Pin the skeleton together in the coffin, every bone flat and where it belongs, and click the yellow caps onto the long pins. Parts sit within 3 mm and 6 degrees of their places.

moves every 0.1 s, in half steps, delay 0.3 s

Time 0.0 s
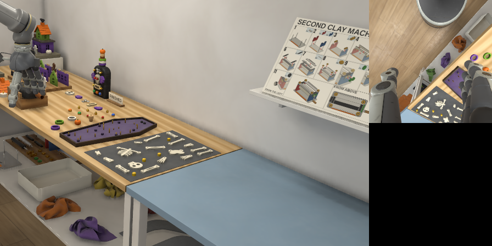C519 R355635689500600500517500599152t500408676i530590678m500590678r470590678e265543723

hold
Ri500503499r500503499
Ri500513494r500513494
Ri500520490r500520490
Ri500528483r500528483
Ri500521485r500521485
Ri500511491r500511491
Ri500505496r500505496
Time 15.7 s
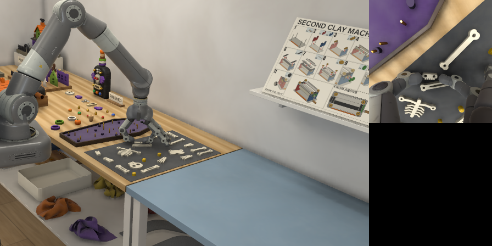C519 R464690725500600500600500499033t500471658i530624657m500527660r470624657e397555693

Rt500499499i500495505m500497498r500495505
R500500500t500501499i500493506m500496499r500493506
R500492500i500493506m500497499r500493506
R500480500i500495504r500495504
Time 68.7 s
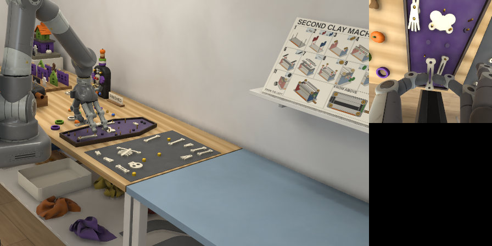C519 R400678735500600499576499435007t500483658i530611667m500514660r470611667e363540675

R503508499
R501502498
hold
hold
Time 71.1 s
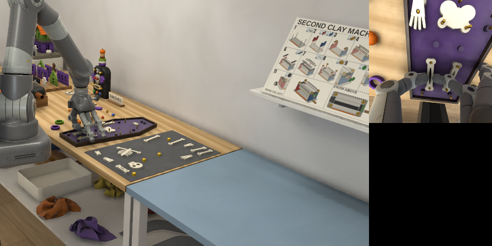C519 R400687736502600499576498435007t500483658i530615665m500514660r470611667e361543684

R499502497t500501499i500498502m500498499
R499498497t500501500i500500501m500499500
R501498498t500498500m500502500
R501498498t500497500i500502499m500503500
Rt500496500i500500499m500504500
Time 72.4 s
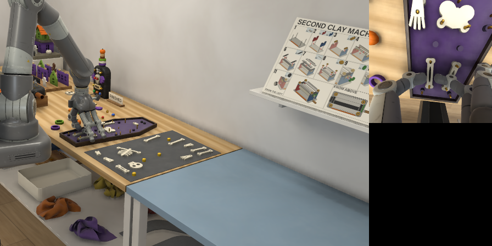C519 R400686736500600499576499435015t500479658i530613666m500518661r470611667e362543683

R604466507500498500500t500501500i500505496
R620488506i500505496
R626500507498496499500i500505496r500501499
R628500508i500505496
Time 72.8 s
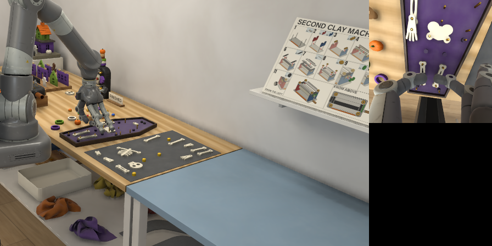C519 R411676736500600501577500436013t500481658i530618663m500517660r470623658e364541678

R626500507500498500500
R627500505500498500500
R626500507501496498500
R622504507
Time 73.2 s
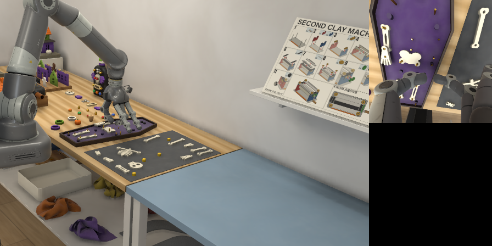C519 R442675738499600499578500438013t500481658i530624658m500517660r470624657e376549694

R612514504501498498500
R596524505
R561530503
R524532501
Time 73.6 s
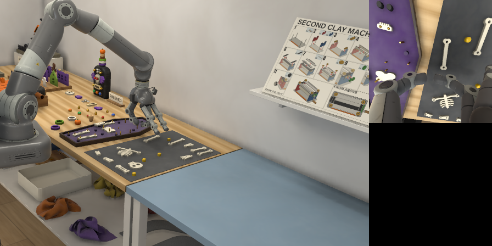C519 R469676739499600499580500440013t500481658i530625657m500517660r470625657e392559703

R504522502
R499510502
hold
R498500499
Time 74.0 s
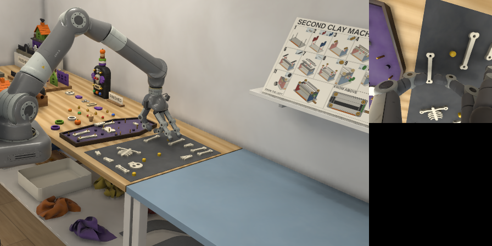C519 R478682740499600499580500440013t500481658i530625657m500517660r470625657e399565707

hold
hold
R499510502
R499520502
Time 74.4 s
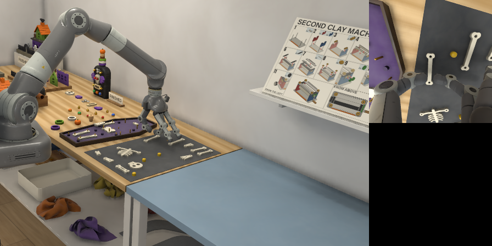C519 R478683740500600500580500440013t500481658i530625657m500517660r470625657e399565707

R500526500
R501524498
R501518498
R500512500e500506509
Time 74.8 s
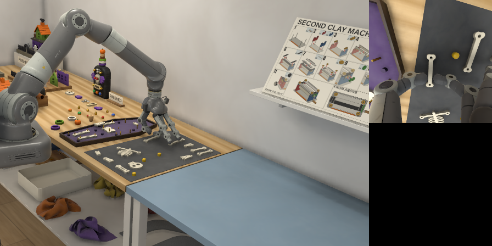C519 R477686740500600500580500440013t500481658i530625657m500517660r470625657e399566708

R500506500e496504507
hold
hold
Rt500504500m500496500
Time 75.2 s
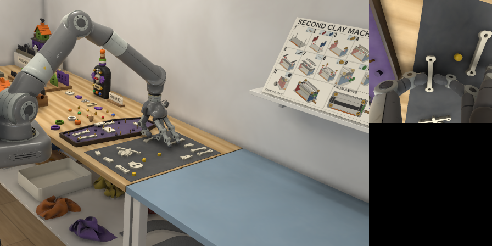C519 R478690740500600500580500440013t500481658i530625657m500517660r470625657e400568710

Rt500505500
Rm500496500
Rt500504500m500495500
Rt500504500
Rt500499500m500499500
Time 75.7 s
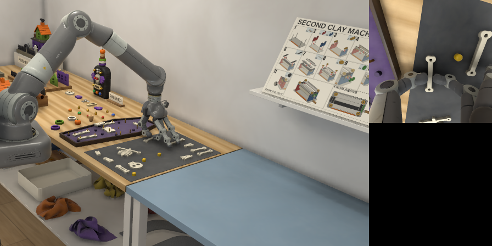C519 R478690740500600500580500440008t500483658i530625657m500514660r470625657e400568710

Rt500500498i500496503m500497498r500496504
Ri500494505r500494505
R500498500t500502498i500493506m500496498r500493506
R500490500t500503499i500493506m500497499r500494505
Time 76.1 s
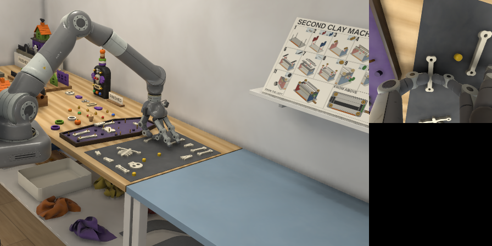C519 R478690740500600500580500440004t500485658i530624658m500512660r470624657e400568710

R500480500i500493505r500493505
R500466500i500496503r500495504
R500454500i500497502
R500452500i500497502m500496498r500497502
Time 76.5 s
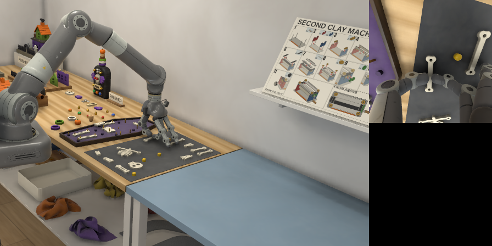C519 R478688740500600500580500440004t500485658i530615665m500512660r470616664e399567709

R500460500r500499500
R501478498
Rr500499500
hold
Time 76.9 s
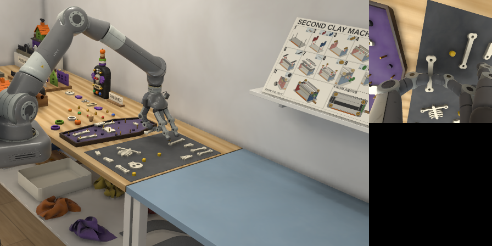C519 R477679740500600500580500440003t500485658i530612667m500512660r470612667e397564707

hold
R491486500
R475472501
R436470497500502500500
R401478497500504500500
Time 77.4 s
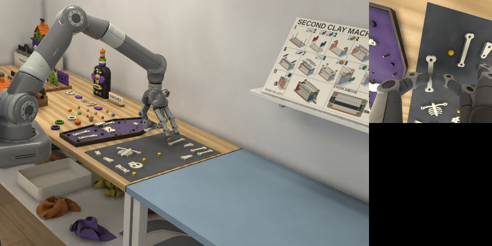C519 R477677740500600500580500440003t500485658i530611668m500512660r470610668e396562705

R381486497500504500500
R375496496500504500500
R372502497499506502500
R372504497
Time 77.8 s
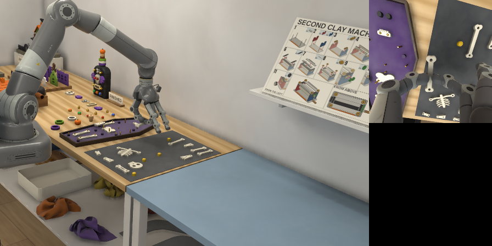C519 R464672740500600500579500439003t500485658i530611668m500512660r470610668e387555701

R386518497499504502500
R406534496499504502500
R445540499
R476538499
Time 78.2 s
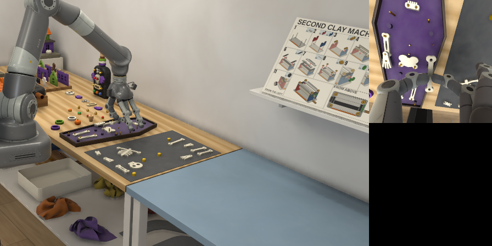C519 R433672739500600501576500436003t500485658i530611668m500512660r470610668e370545687

R494524499
R500510500
hold
hold
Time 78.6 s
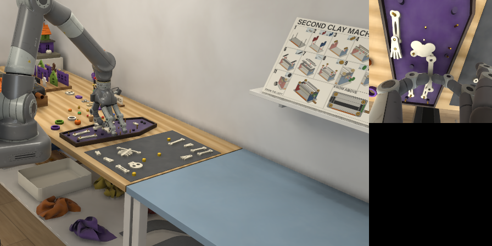C519 R422680738500600500575500434003t500485658i530611668m500512660r470610668e368545688

R500500500
hold
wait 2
R500500500
hold
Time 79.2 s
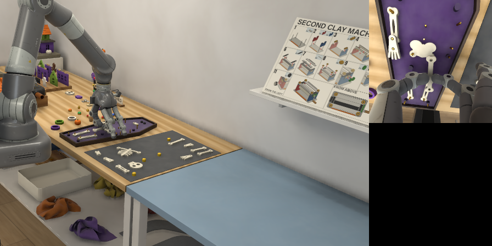C519 R422681738500600500576500434003t500485658i530611668m500512660r470610668e368545689

hold
R500502500
R500506500
R500508500
R500508500
R500510500
R500510500
R500510500
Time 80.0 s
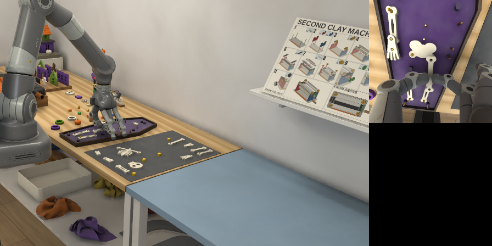C519 R422683738500600500576500434003t500485658i530611668m500512660r470610668e369546690

R500510500
R500508500
R500504500
hold
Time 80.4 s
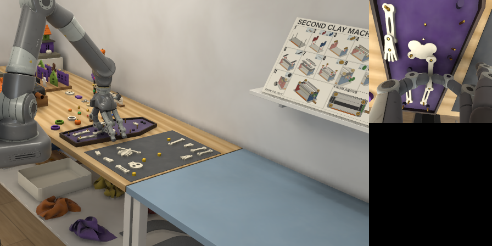C519 R422685738500600500576500434003t500485658i530611668m500512660r470610668e369547692

hold
Rt500501500m500498499
R500498500t500499500m500499500
Rt500498500m500502500
R500496500t500497500m500503500
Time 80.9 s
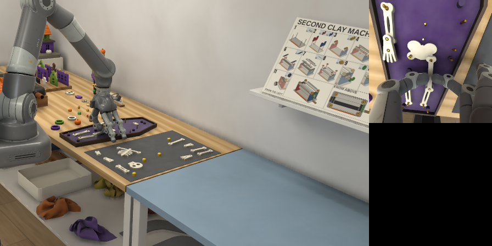C519 R422686738500600500575500434003t500485658i530611668m500512660r470610668e369547692

Rt500496500i500502499m500505500r500502499
Ri500508495r500508495
Ri500510492r500510493
Ri500509492r500509493
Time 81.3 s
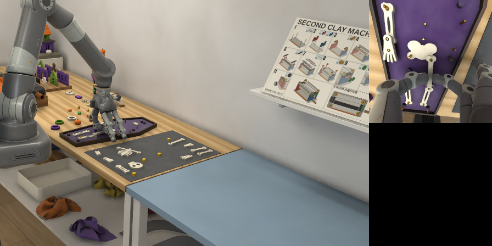C519 R422685738500600500576500434006t500484658i530611668m500513660r470610668e369547692

R501498498i500507494r500507495
R501484498
R502466496500494500500t500496500m500504499r500502498
R512456486500464500500t500488500i500501499m500512499
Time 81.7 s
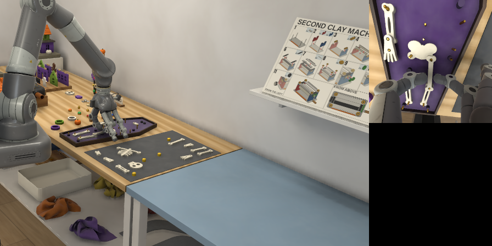C519 R422685738500600500576500434013t500481658i530621660m500517661r470621660e369547692

R522458473500432500500t500482502m500519502r500502498
R528474467500418500500t500484503m500515503r500505496
R526490466500414500500t500490502
R528498467498412499500r500502498
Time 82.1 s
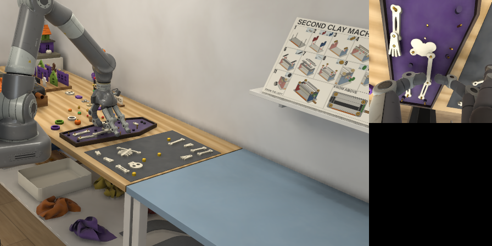C519 R423679737500600500583500444021t500477658i530624657m500521660r470622660e369544686

R529500465498412499500
R529500465500414500500
R528500467500414500500
R528500467500414500500e510500494
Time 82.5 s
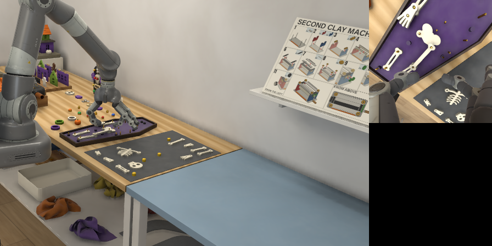C519 R429675730500600500600500506050t500462660i530625657m500536663r470625657e373542679

R529500465500414500500
R527500464500412500500
R529500465498414499500
R528500467498416499500
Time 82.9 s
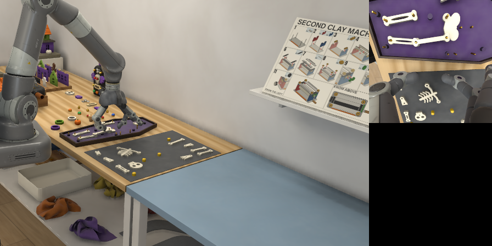C519 R436675721500600500568500573051t500461660i530625657m500536663r470625657e376542676

R527500469500416500500
R527500469500416500500
R527500469500418500500
R526500466498418499500
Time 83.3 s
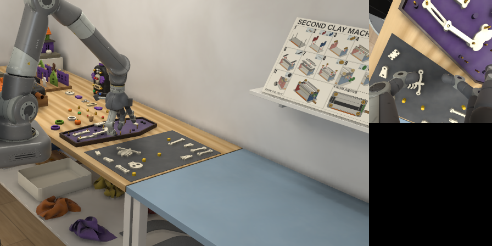C519 R443675713500600500508500600051t500461660i530625657m500536663r470625657e379542673

R526500466498418499500
R527502469500416500500
R527512469500418500500
R525524468500422500500
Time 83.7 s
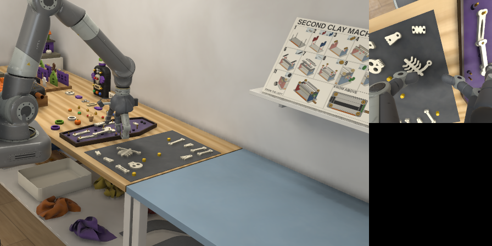C519 R448675707500600500454500589051t500461660i530625657m500536663r470625657e382542671

R515532479500448500500
R506532492500478500500
R501522498
R500512500
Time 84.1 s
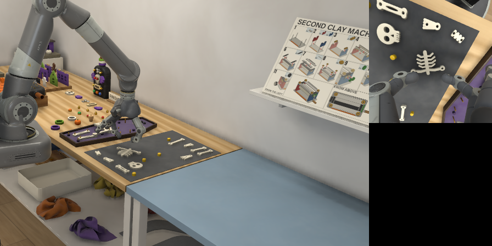C519 R453678700500600500410500544051t500461660i530625657m500536663r470625657e386543670

R500504500500500500500
hold
hold
R500510500
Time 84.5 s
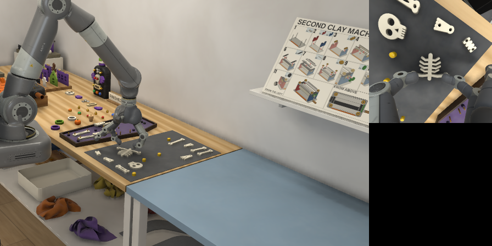C519 R454683699500600500406500535051t500461660i530625657m500536663r470625657e390544671

R500520500
R501526498
R499524497e510508516
R500518500
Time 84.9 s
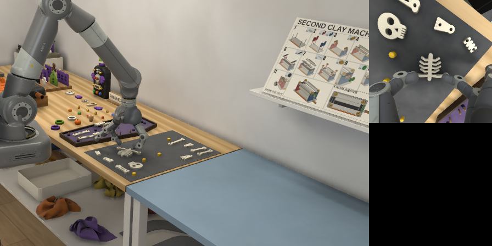C519 R454684699499600500406499534051t500461660i530625657m500536663r470625657e391545672

R499512502
hold
Rt500501499
hold
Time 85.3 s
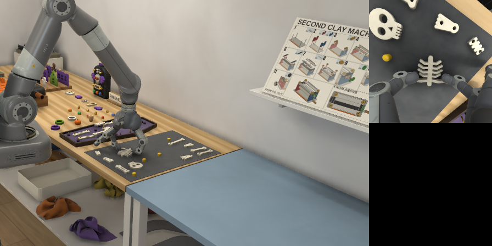C519 R454689699499600500406499534051t500461660i530625657m500536663r470625657e393546675

Rm500496497
hold
Rm500496498
Rm500495500
Rm500495500
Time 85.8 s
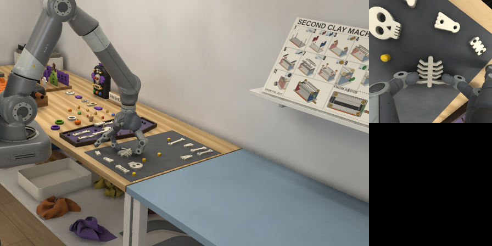C519 R454690699500600500406500535049t500462659i530625657m500535662r470625657e394547675

Rt500501500i500499501m500499499r500499501
Rt500502500i500495504m500499499r500495504
Rt500504498i500494506m500498499r500494505
R500500500i500493505r500493505
R500498500i500493505r500494505
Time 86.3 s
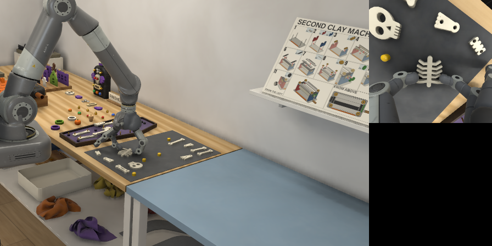C519 R454690699500600500406500534045t500462659i530624657m500530660r470624657e394546675

R500494500t500502499i500495504r500495504
R500488500i500497502
R500476500
R500460500
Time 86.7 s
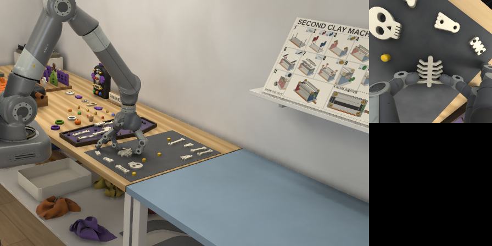C519 R454690699499600500406499535044t500463658i530616664m500531660r470617663e394546675

R500452500
R500454500
R500468500
R500486500
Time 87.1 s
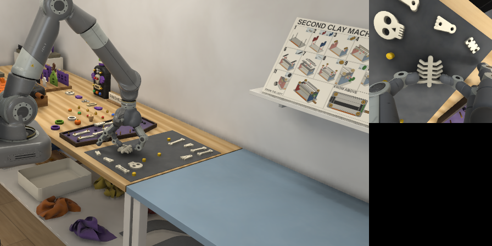C519 R454683699500600500406500535044t500463658i530613666m500531660r470614665e389544671

hold
hold
hold
R499486506
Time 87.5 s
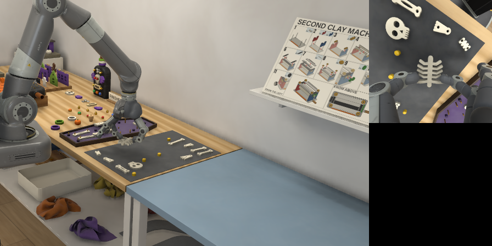C519 R454677699500600500406500534044t500463658i530613666m500531660r470614665e386543669

R499474520500504500500
R495472551500510500500
R491478585498516499500
R489488606498520499500
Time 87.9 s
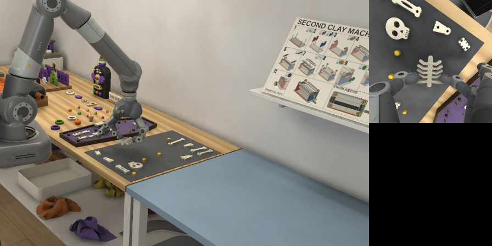C519 R454676699499600500406499535044t500463658i530613666m500531660r470614665e386543669

R488496615500520500500
R489500615502520501500
R489500615502522501500
R489500617501522498500
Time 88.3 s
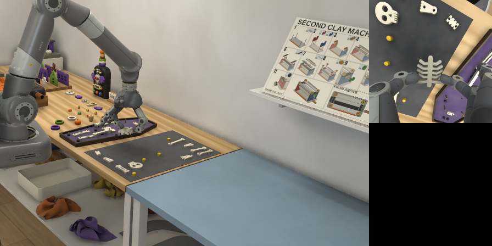C519 R452671719500600499412500547044t500463658i530613666m500531660r470614665e386545677

R487500616501520498500e505528565
R487504616502520501500e504532569
R489510613503520499500
R491524594501518498500
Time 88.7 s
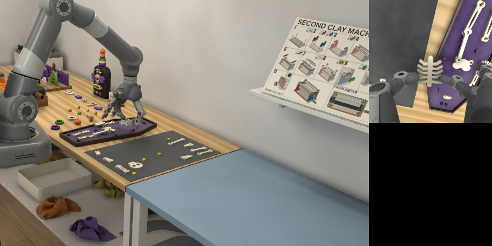C519 R450671745500600499421501561044t500463658i530613666m500531660r470614665e389550691

R492536570500514500500
R498538539
R500530513503502499500
R502516501
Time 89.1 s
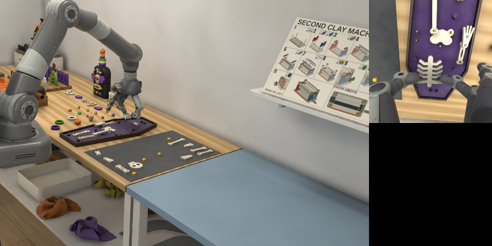C519 R447674766500600499430501571044t500463658i530613666m500531660r470614665e390557702

R501508498
hold
hold
hold
